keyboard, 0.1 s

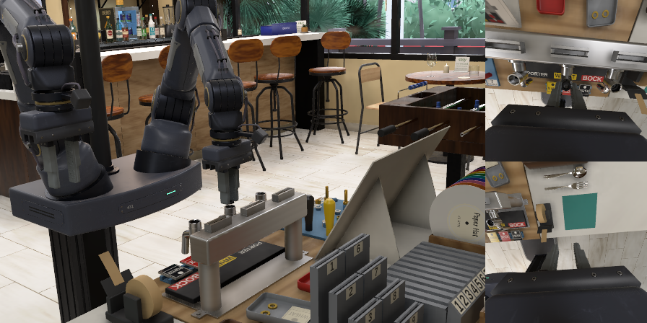R -319 268 965, 0 100 0, -64 0 -77, 30. L -46 398 1221, 0 100 0, -64 0 -77, 18. Base. Camera 579, -1 25 97, 100 4 0

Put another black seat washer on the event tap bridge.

L> f3 s1 x18
